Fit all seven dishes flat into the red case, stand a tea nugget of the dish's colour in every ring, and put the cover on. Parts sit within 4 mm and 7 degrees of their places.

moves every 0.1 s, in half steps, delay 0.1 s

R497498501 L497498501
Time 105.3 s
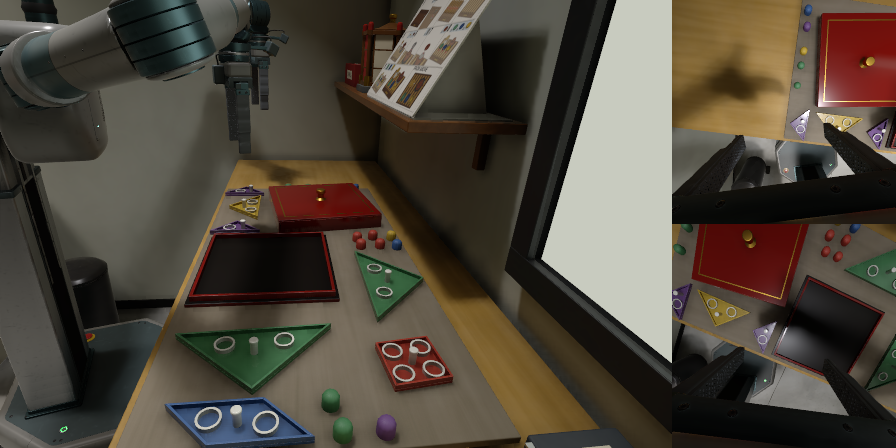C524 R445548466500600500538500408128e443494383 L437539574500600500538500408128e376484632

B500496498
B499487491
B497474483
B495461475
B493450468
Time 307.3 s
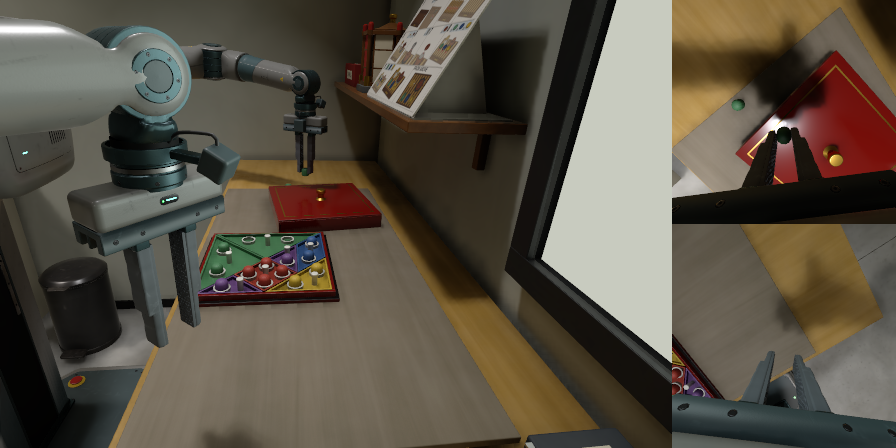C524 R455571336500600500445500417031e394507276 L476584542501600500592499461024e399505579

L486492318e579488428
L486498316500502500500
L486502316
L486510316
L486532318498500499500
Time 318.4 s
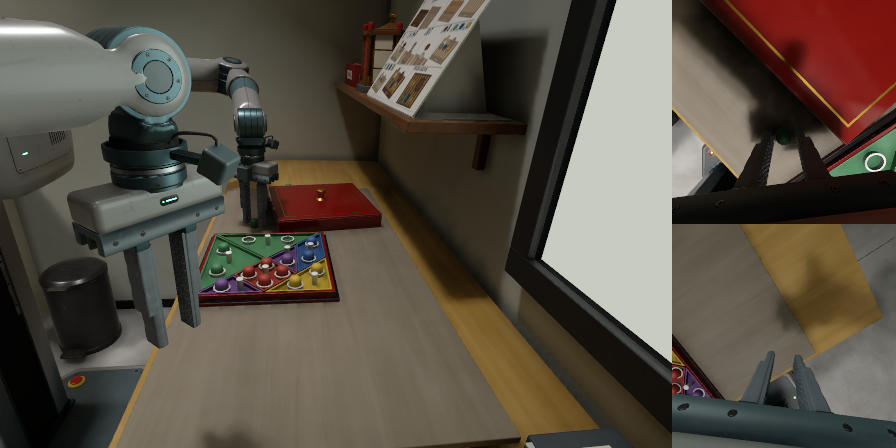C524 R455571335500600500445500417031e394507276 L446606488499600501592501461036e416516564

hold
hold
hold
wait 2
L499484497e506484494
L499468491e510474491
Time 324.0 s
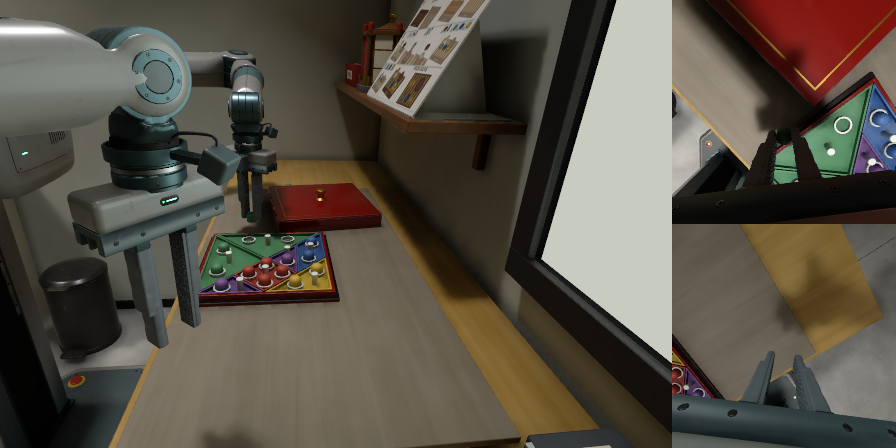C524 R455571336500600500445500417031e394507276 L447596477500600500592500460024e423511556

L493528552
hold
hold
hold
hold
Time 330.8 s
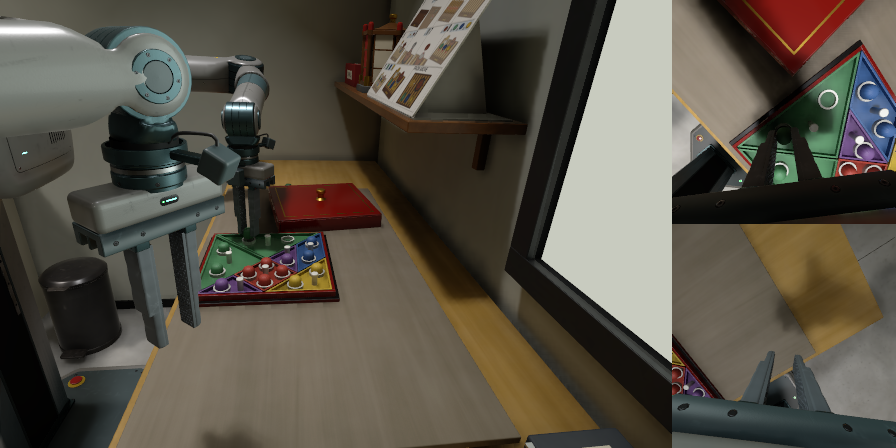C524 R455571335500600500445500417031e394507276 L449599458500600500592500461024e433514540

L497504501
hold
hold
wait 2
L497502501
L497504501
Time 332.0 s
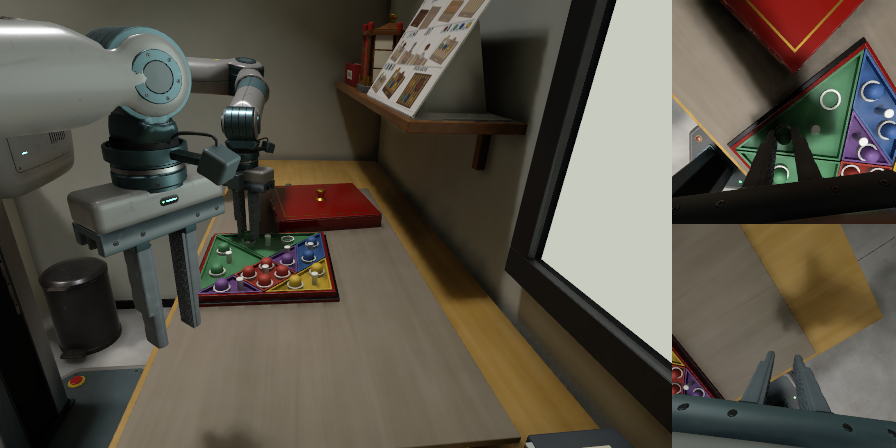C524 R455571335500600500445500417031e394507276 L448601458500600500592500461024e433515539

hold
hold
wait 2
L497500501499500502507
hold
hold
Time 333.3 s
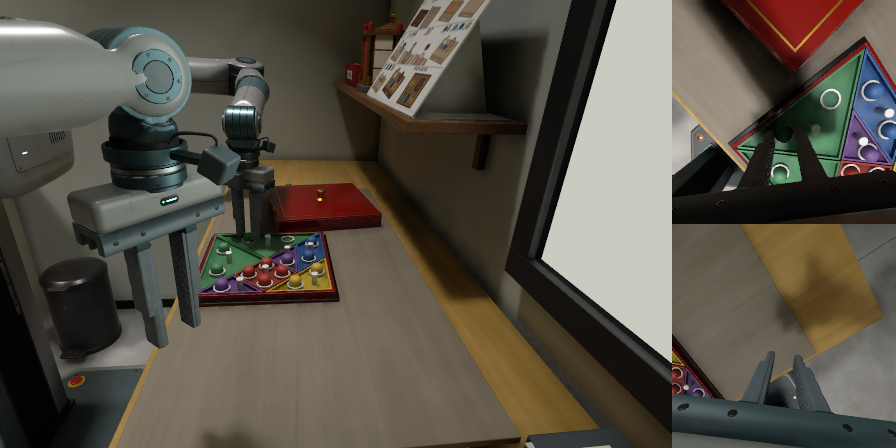C524 R455571335500600500445500417031e394507276 L448600458499600500592501461031e432515540

Re504500501 L507454580e462466568
L510472613e443480593
Re504508501 L513488642e427490610
L516492659e414496619
L516494670e407496614
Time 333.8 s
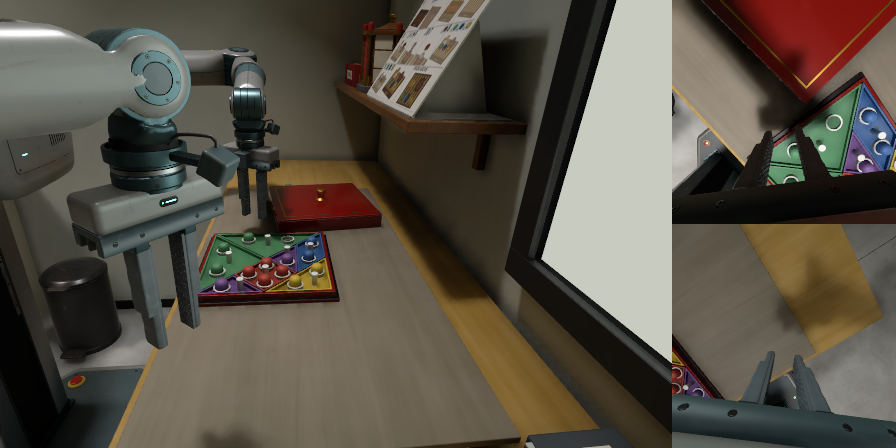C524 R455572335500600500445500417031e394508276 L450593474500600500592500461036e424509554

L515500674e399500612
L517500675500500500500e399502599
L518498673e400504589
L518498673e404504577
L517500675e407502568
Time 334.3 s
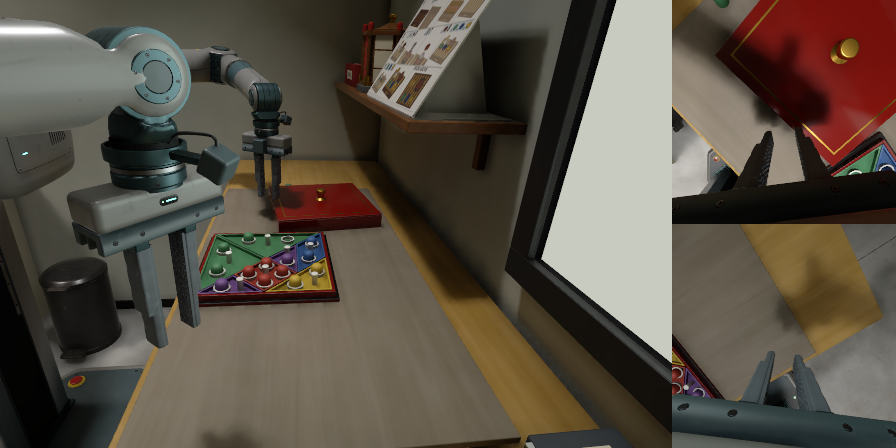C524 R455571335500600500445500417031e394507276 L454592508500600500592500461036e404508576

L517500675
L517500675
L518498673
L516502666
L516510653
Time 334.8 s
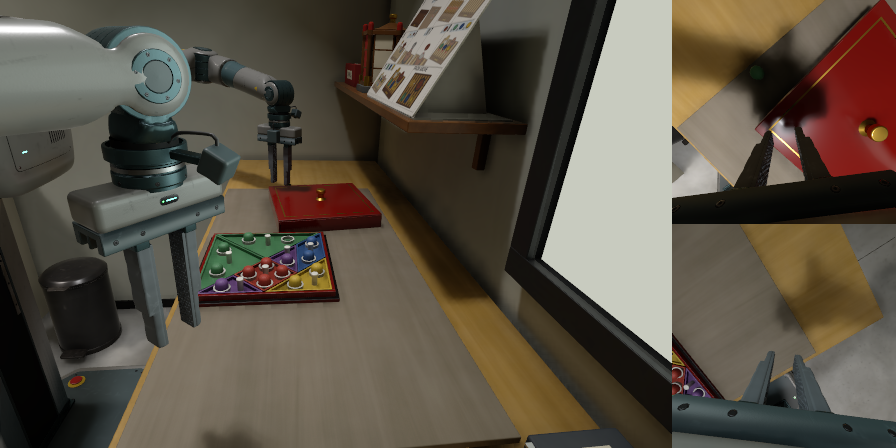C524 R455571336500600500445500417031e394507276 L458592542500600500592500461036e387509587

L512518627e470506513
L508522594
L505520561
hold
hold
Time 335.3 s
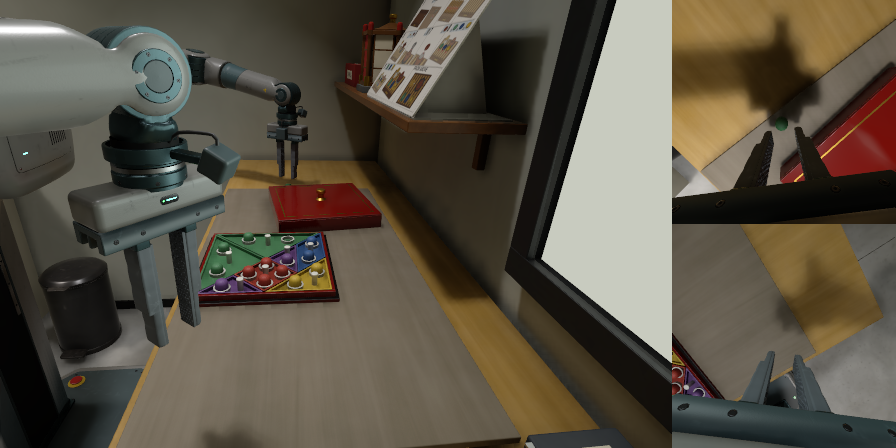C524 R455571336500600500445500417031e394507276 L460595566500600500592500461036e380511591

hold
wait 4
L499498497
hold
hold
hold
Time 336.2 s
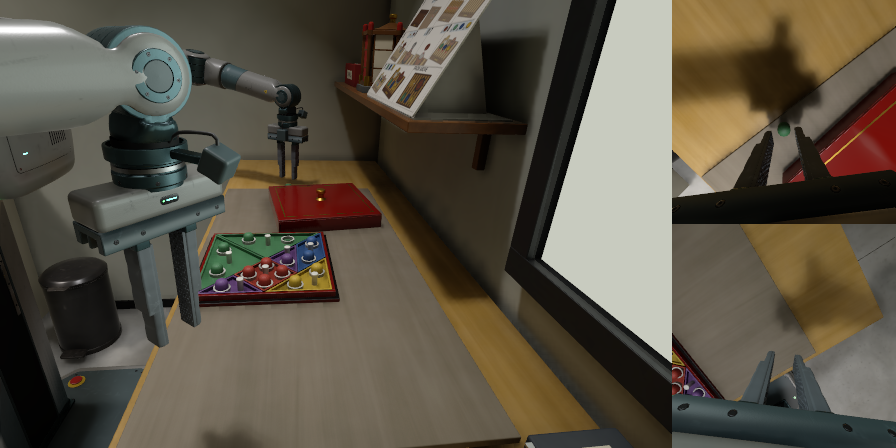C524 R455571336500600500445500417031e394507276 L460596568500600500592500461036e380511591

L498510499
L498520499
L498532499499502502500
L498538499
L498538499
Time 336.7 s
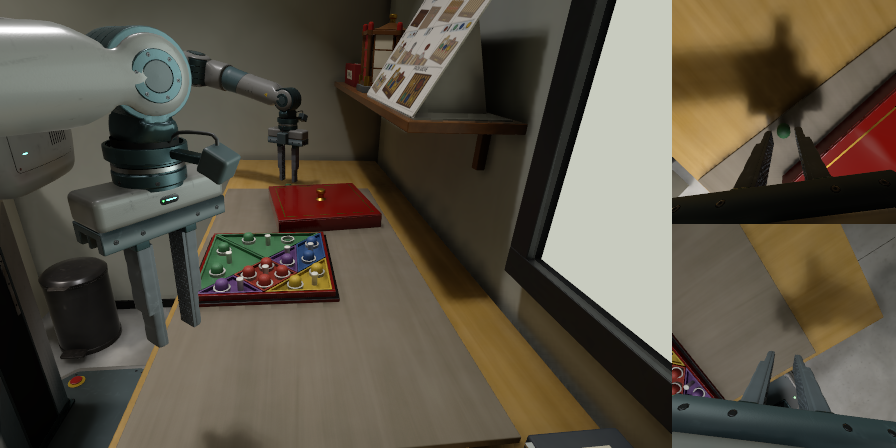C524 R455571336500600500445500417031e394507276 L460600568500600500592500461036e380512590

L498532499
L498522499
hold
hold
hold
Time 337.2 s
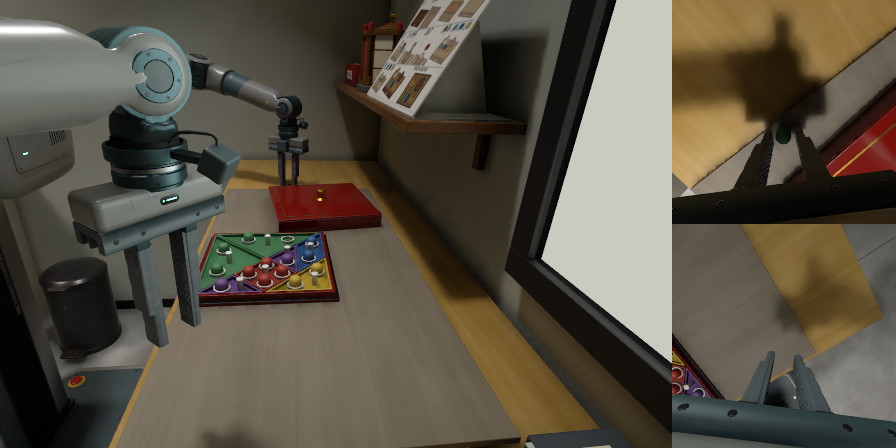C524 R455571336500600500445500417031e394507276 L460605567499600500592501460036e382515590

L498500499499500497486
hold
hold
L497498501500500500500
L497498501500500500497
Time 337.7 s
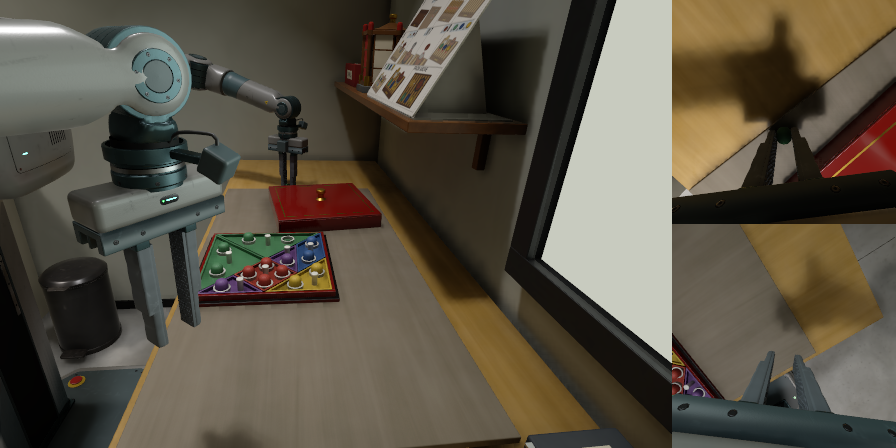C524 R455571336500600500445500417031e394507276 L460605567500600500592500460024e381515590

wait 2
L499484497
L499466489
L501438465
L504420438
L509410398e541464480
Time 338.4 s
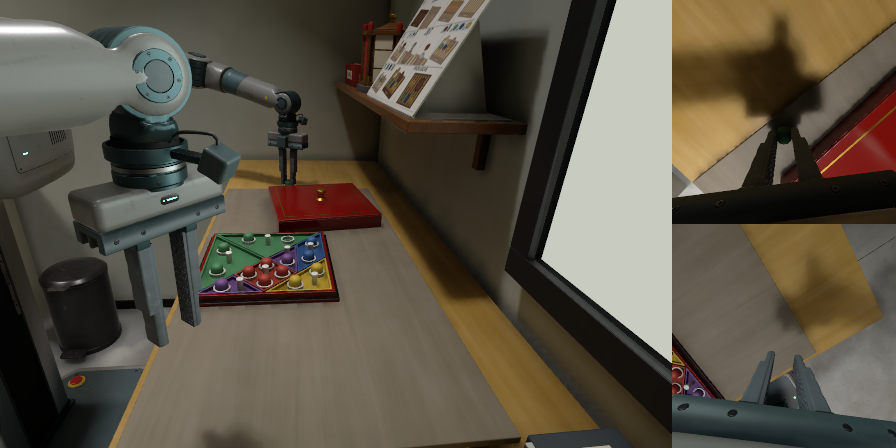C524 R455571336500600500445500417031e394507276 L461600565500600500592499460024e381513590

Re504498501 L511414367e560460467
L513434342e579464455
L513460329
L515478324
L516490322
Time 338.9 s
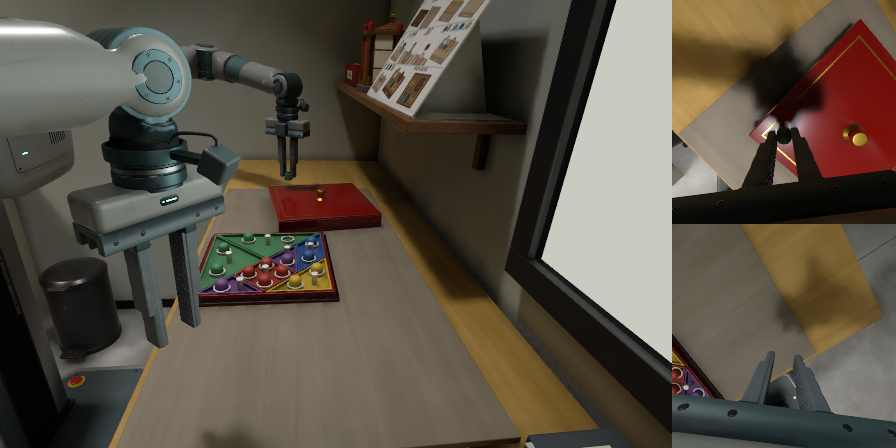C524 R455571336500600500445500417031e394507276 L464587537500600500592500460024e391507585

L514496321
L514498321e609492404
L514500321
L515500319
L514510321
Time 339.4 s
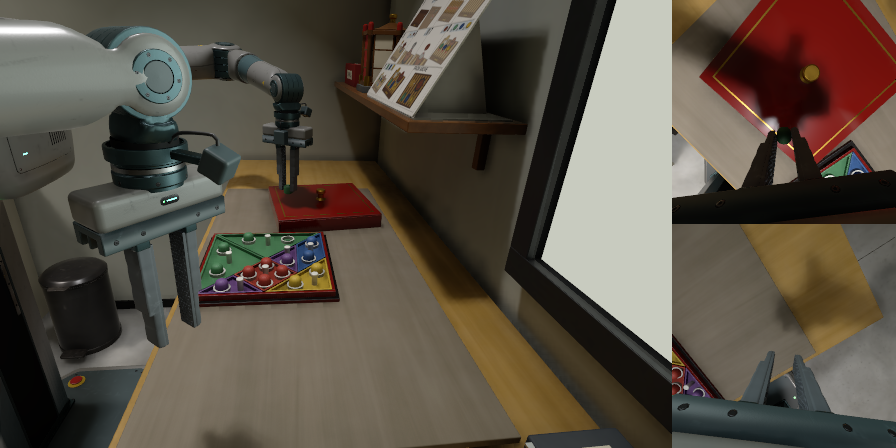C524 R455571336500600500445500417031e394507276 L468586502500600500592500460024e412505568

L515522324
L513544336
L512562352e573538377
L509562387499498497500
L505550422
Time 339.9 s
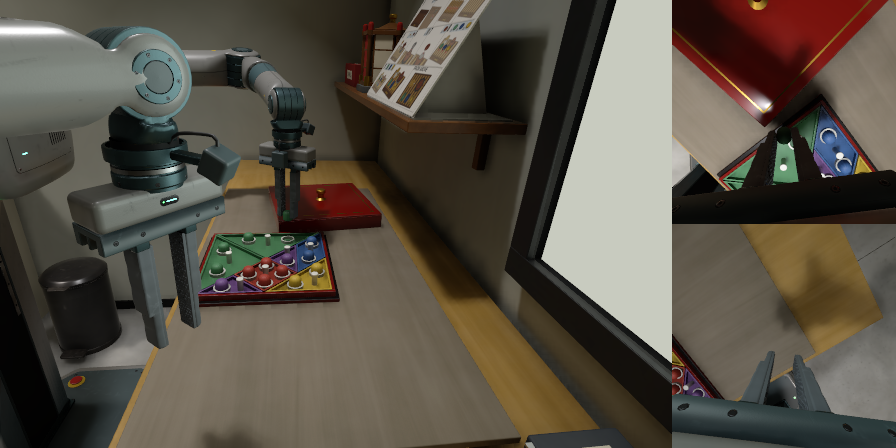C524 R455571335500600500445500417031e394507276 L471593469500600500592500460024e430509544

L502532456
hold
hold
hold
L497498501
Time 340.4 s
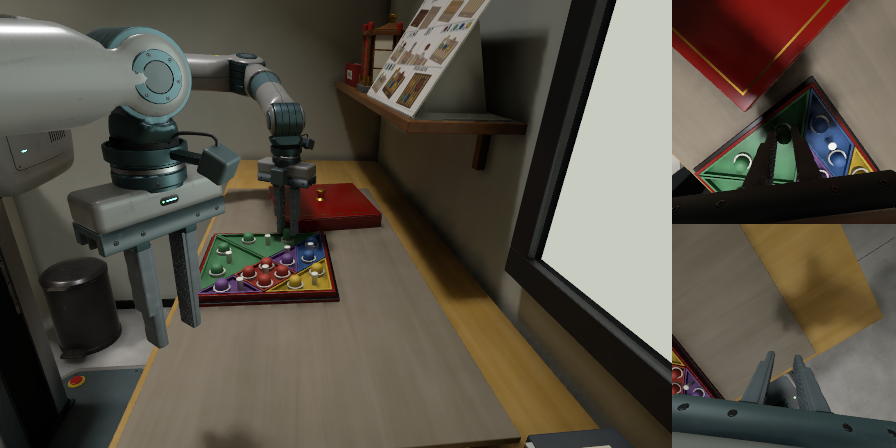C524 R455571335500600500445500417031e394506276 L472599461501600500592499461024e435512535

hold
hold
hold
L497498503
L496498505
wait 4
L499500502
L499502502
L497506501
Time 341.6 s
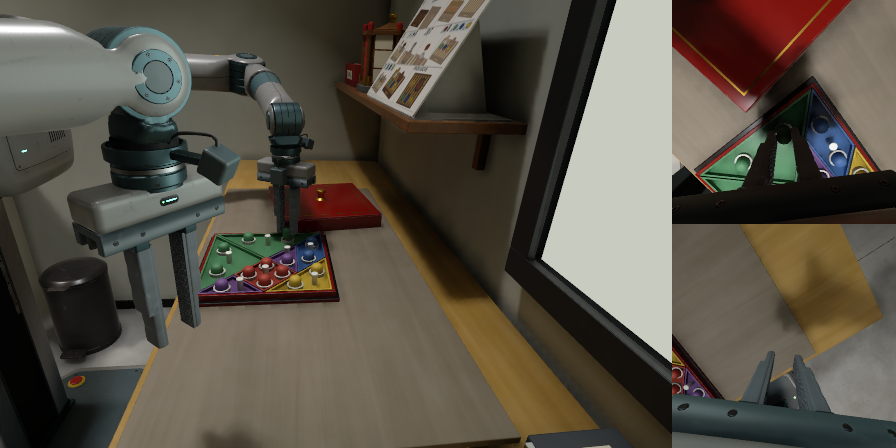C524 R455571335500600500445500417031e394506276 L472599461501600500592499461024e434512536

L497508501
L497510501
L497510501
L497510501
L499510502
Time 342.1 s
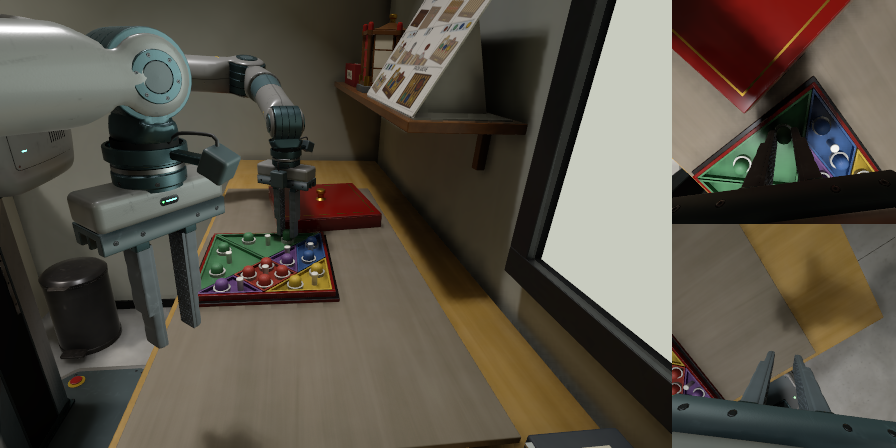C524 R455571335500600500445500417031e394506276 L472601461501600500592499461024e434514536

L499508502
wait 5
L497500501
hold
hold
L497500501500500500507
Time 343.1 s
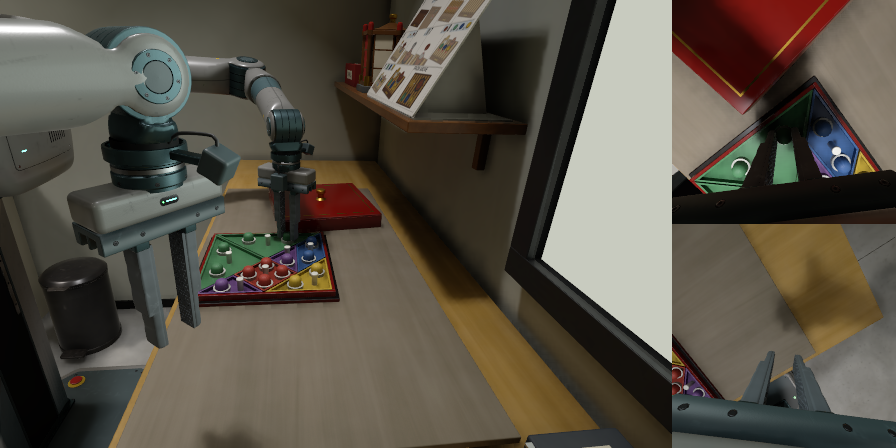C524 R455571335500600500445500417031e394506276 L472602461501600500592499461024e434515536

hold
L497500501
hold
L499490504
L500476506
L506452521500500500515
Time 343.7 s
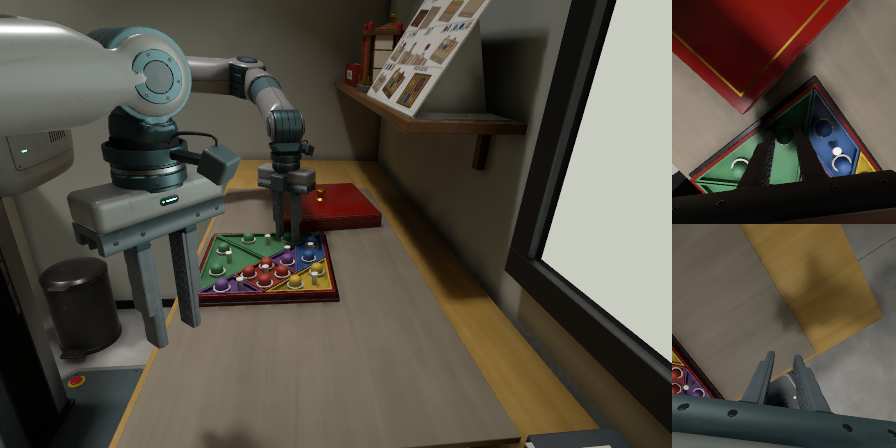C524 R455571335500600500445500417031e394506276 L472602461501600500592499461031e434515536

L512430544
L522418579
L531418614
L539432640
L544456656
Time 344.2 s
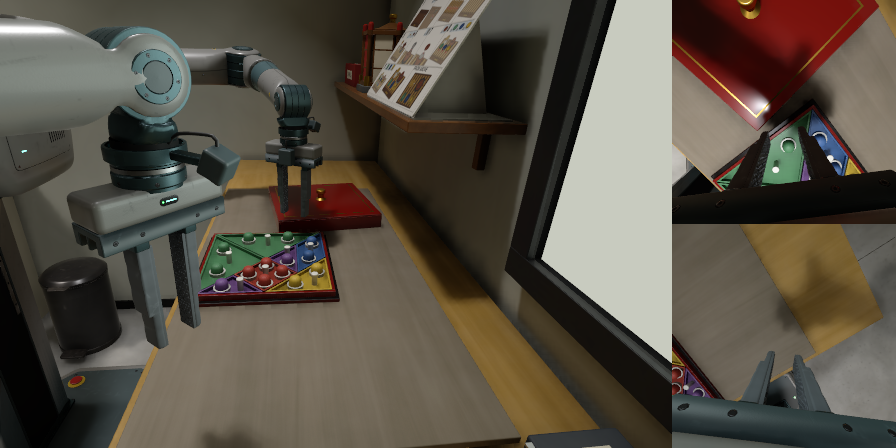C524 R455571335500600500445500417031e394506276 L476589474501600500592499461046e431508543

L548476664e452492574
L549490667e455496565
L547496661
L542498649
L534498625
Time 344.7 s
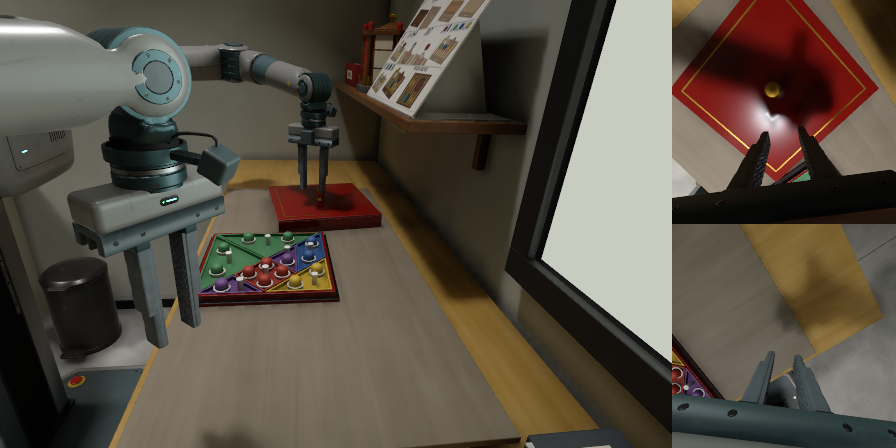C524 R455572335500600500445500417031e394506276 L486585506500600499592500461046e421505559

L526498593
L516498560
hold
hold
hold
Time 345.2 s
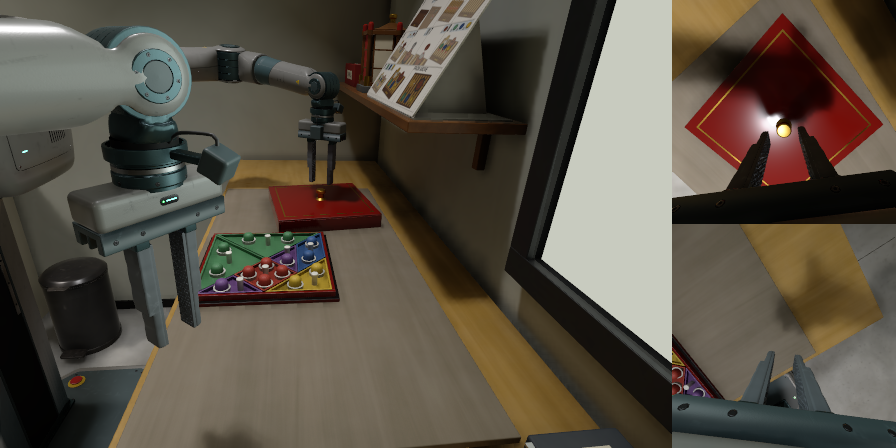C524 R455571335500600500445500417031e394506276 L490585521500600500592499461046e416506564

hold
hold
L497512501
L498524499501502503500
L498538499
L500546500
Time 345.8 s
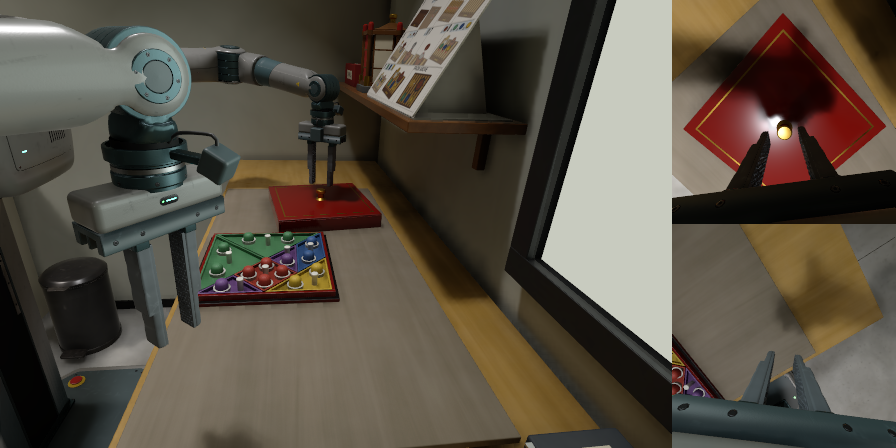C524 R455571335500600500445500417031e394506276 L490587521500600500592500461046e416507564

L498544499500500500500
L498536499
L497526501
hold
L497506501
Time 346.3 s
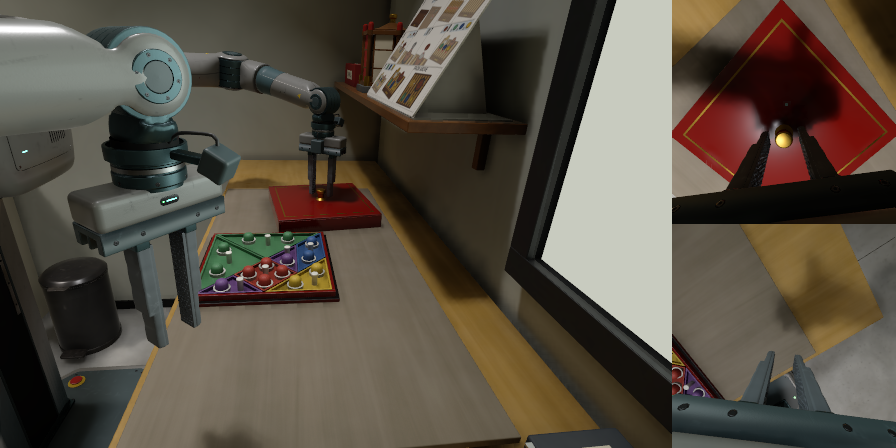C524 R455571336500600500445500417031e394506276 L490595521499600501592501460046e418511563

hold
hold
L497500501500500500472
hold
hold
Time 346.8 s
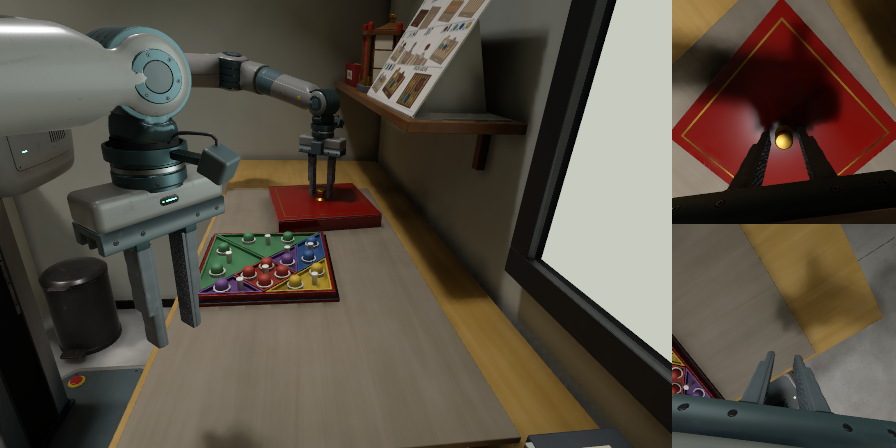C524 R455571335500600500445500417031e394506276 L490595521499600501592501460029e418512563

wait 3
L497484497
L495466490
L487440468
L480422440501502498500
L468420407501504498500e520452473
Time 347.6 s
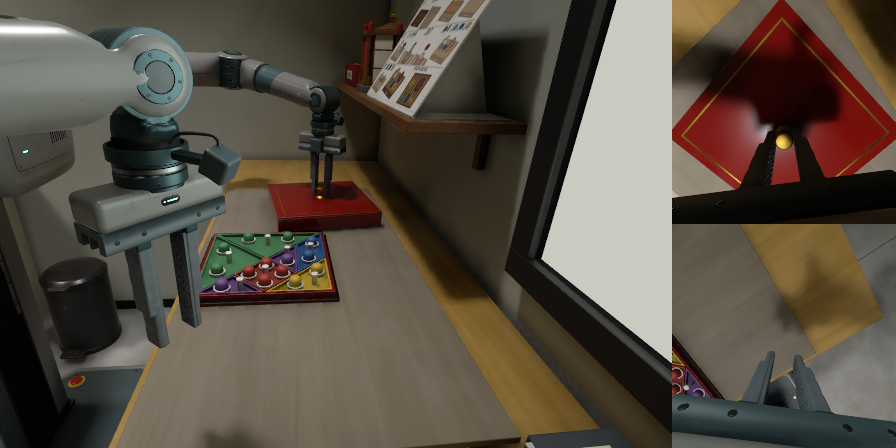C524 R455571336499600500445499417031e394507276 L490592519499600500592501461027e418510562

L459432378500506500500
L453454359500508500500
L449476350499508502500
L448490347498508499500
L447494345498508499500
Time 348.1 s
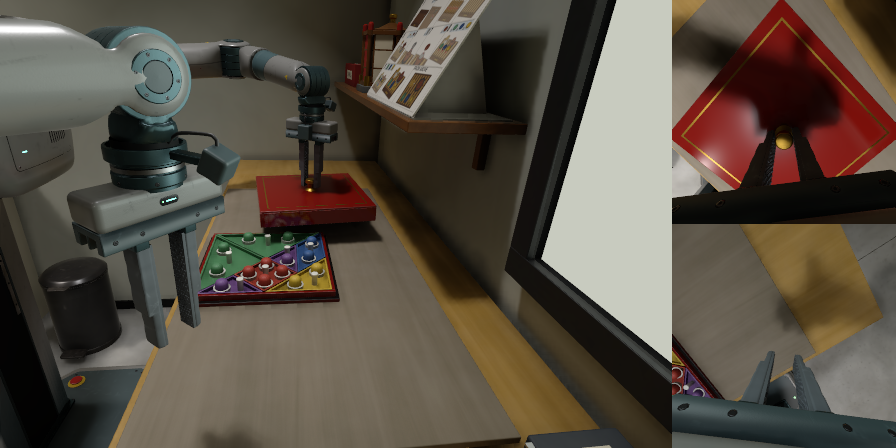C524 R455571335500600500445500417031e394507276 L483581496500600501590501457027e423503555

L446494342498508499500
L446496342e552494403
L446496342499508502500e550492396
L447498345
L449498352500508500500
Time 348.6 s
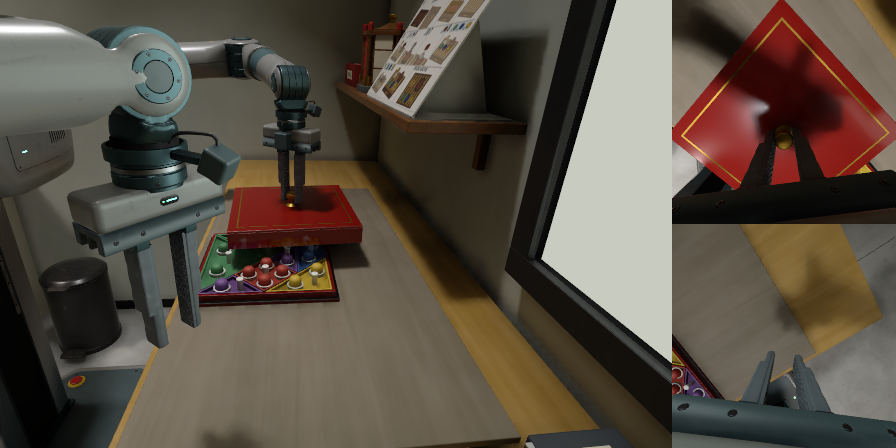C524 R455571335500600500445500417031e394506276 L473580465500600501588500453027e433502539

L452504361
L460520387498506499500
L467536415
L479542449
L487538475
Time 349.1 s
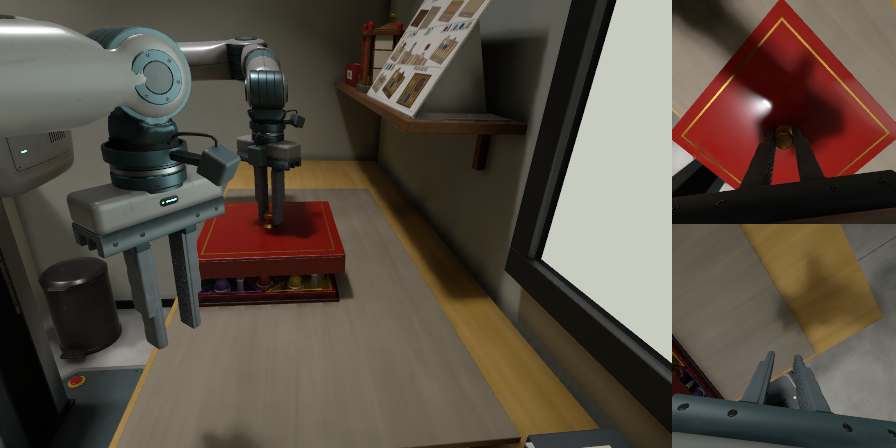C524 R455572335500600500445500417031e394506276 L465583439500600501586501450027e440503519

L495524490
L496512499500502500500
hold
hold
hold
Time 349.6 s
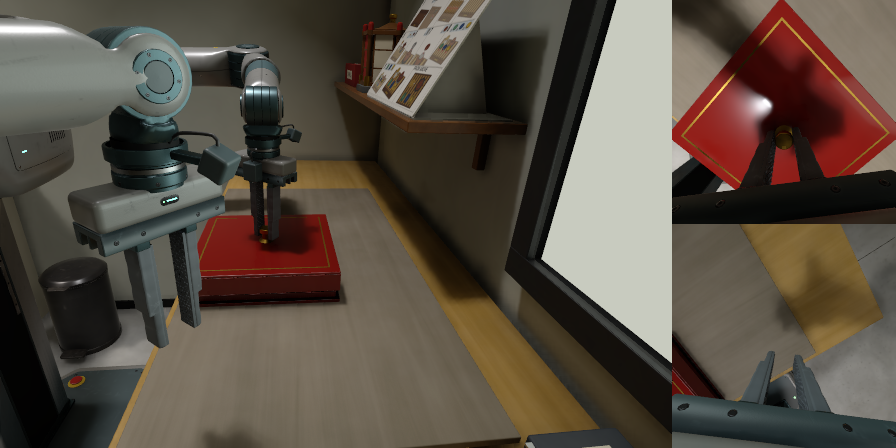C524 R455571335500600500445500417031e394506276 L464589435500600500586501449027e441507516

hold
hold
L497494501
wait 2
L497494503
L497496503
L497498503
L497500503
L497504501
L497508501
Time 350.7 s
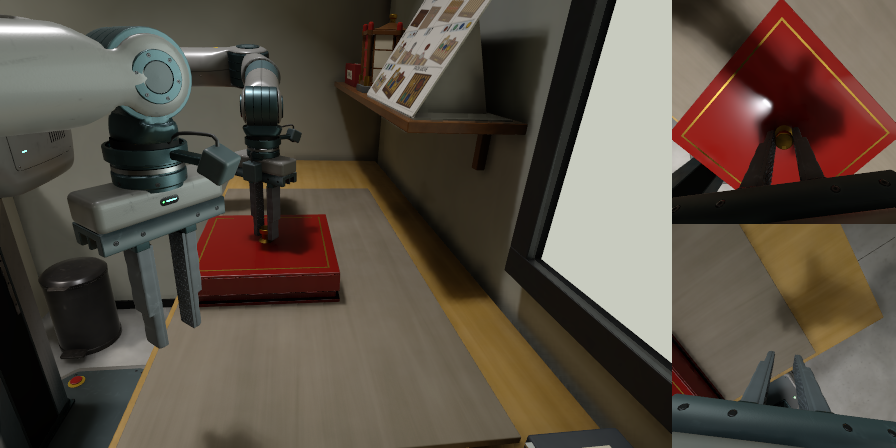C524 R455571335500600500445500417031e394506276 L463589435500600501586501449027e441507516

L497510501
L497512501
L497512501
L497512501
L497510501
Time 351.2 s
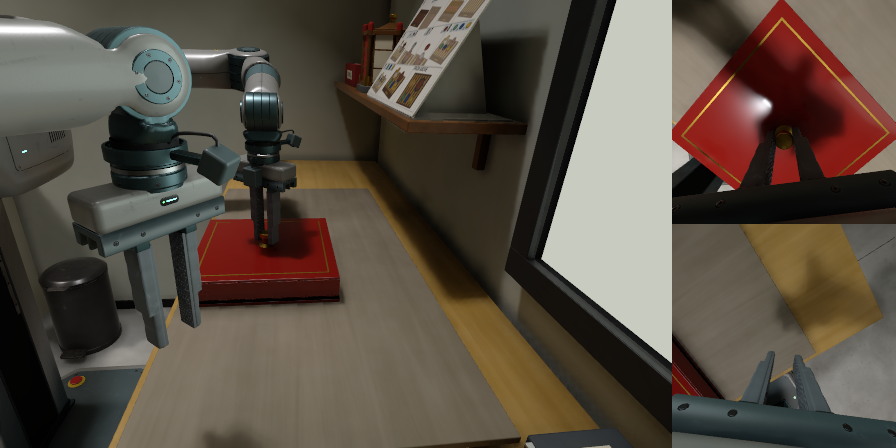C524 R455571335500600500445500417031e394506276 L463592435500600501586501449027e441508516

hold
hold
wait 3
L497498501500500500515
hold
hold
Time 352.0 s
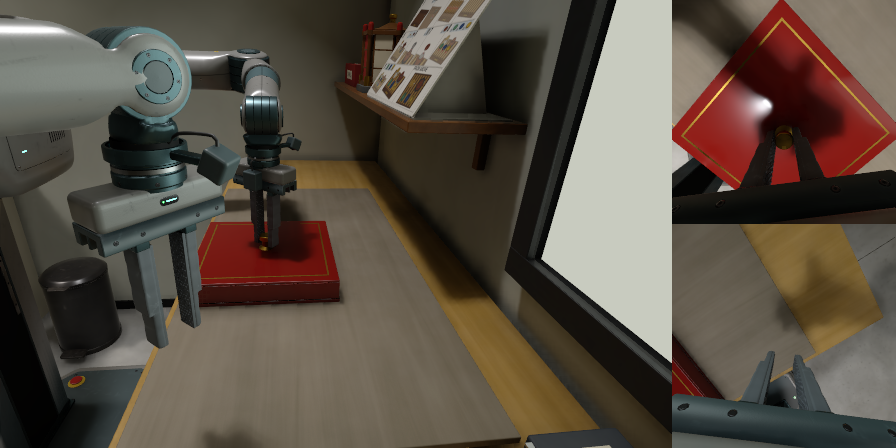C524 R455571335500600500445500417031e394506276 L463593435500600501586501449032e441509515

hold
L497494503
L497480503
L497460503
L497434503
L492412510
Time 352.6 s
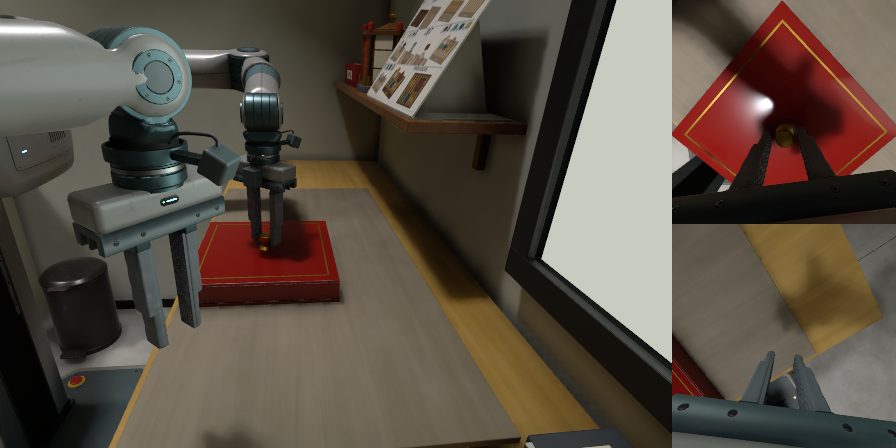C524 R455572335500600500445500417031e395506276 L463591435499600501586501449042e441508516

L483398530e488436530
L469400555500500500528e480434554
L452412587
L437434612
L432460621
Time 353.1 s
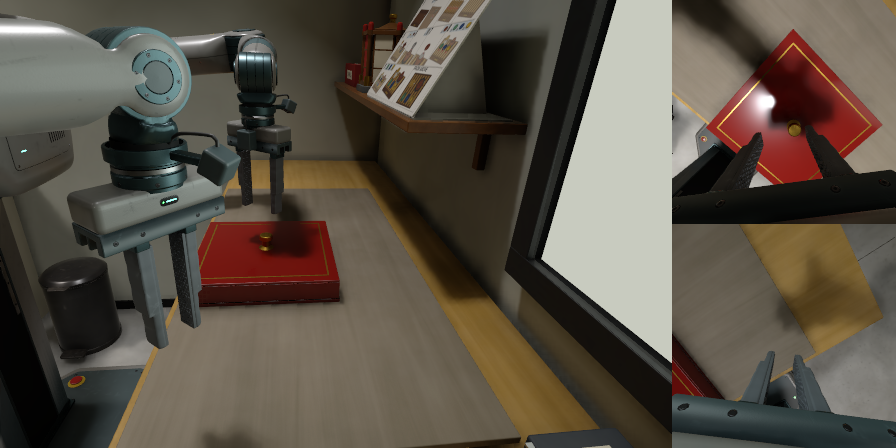C524 R455571335500600500445500417031e395506276 L460573442500600501586500449070e438496524

L434480613
L449492588
L462496561
hold
hold
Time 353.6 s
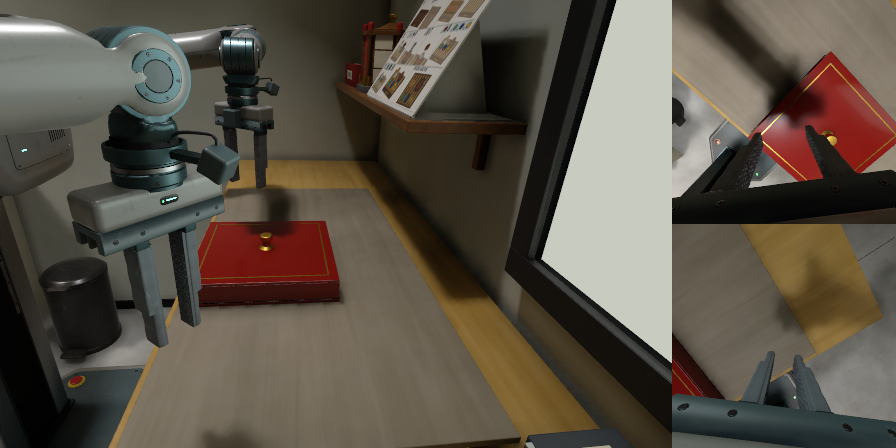C524 R455571336500600500445500417031e394506276 L449568462500600500586500449070e429494544

L496500507
hold
hold
hold
hold
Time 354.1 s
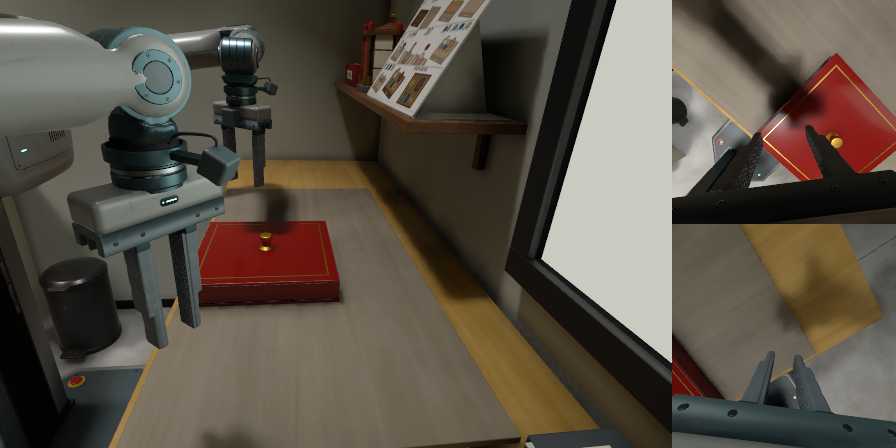C524 R455572335500600500445500417031e394506276 L448568464500600501586501449070e428494545

L497498501
hold
hold
hold
hold
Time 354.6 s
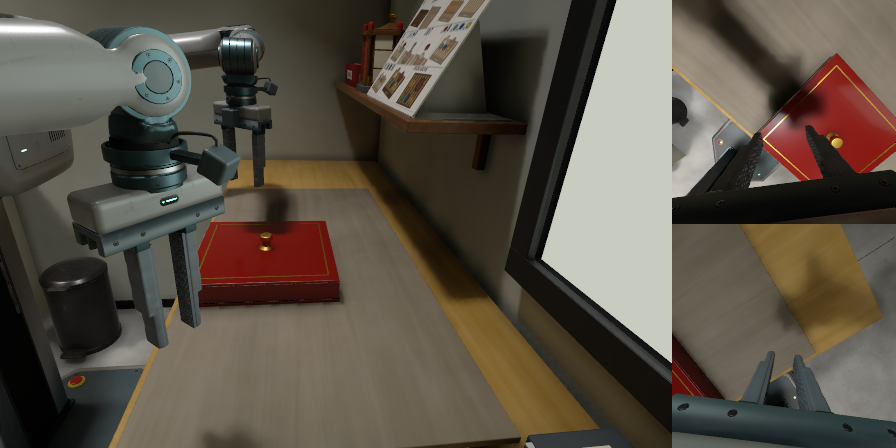C524 R455571335500600500445500417031e394506276 L447568464499600501586501449070e428494545

done
